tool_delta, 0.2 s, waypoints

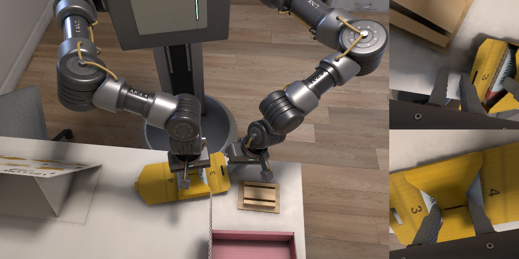R -56 865 367, 0 100 0, -99 0 -15, 41. L 71 878 385, -36 93 -5, -92 -36 -14, 19. Base. Camera 905, -5 86 51, 100 5 0

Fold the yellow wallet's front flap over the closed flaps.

R500500511500500500495 L500508499495500500501 B500500500
